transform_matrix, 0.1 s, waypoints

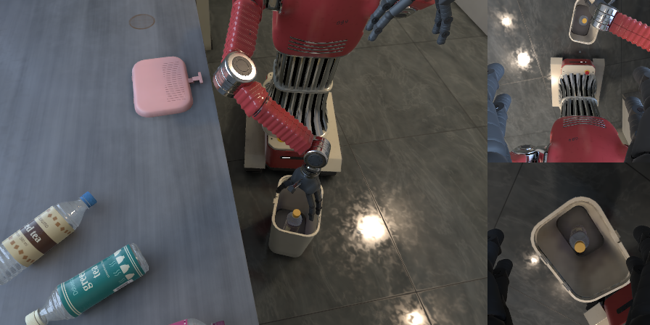R 645 -55 449, 17 -9 -98, -69 -72 -5, 126, tips 19 -74 147, 18 74 147, -18 74 147, -18 -74 146. L 537 86 1045, 0 0 -100, 0 -100 0, 126, tips 18 74 147, 18 -74 147, -18 -74 147, -18 74 147. Camera 1195 -260 1479, -56 1 -83, -3 100 3
right matrix: 0.704 -0.690 0.167 0.645 -0.687 -0.722 -0.087 -0.055 0.180 -0.054 -0.982 0.449; gripper: 0.126; thumb: 0.019 -0.074 0.147; index: 0.018 0.074 0.147; middle: -0.018 0.074 0.147; ring: -0.018 -0.074 0.146
left matrix: 1.000 0.000 -0.003 0.537 0.000 -1.000 0.000 0.086 -0.003 0.000 -1.000 1.045; gripper: 0.126; thumb: 0.018 0.074 0.147; index: 0.018 -0.074 0.147; middle: -0.018 -0.074 0.147; ring: -0.018 0.074 0.147

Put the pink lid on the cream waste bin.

right matrix: 0.530 -0.838 0.128 0.626 -0.829 -0.544 -0.127 -0.086 0.176 -0.039 -0.984 0.519; thumb: 0.019 -0.075 0.147; ring: -0.018 -0.074 0.147
left matrix: 1.000 0.000 -0.001 0.537 0.000 -1.000 0.000 0.086 -0.001 0.000 -1.000 1.045
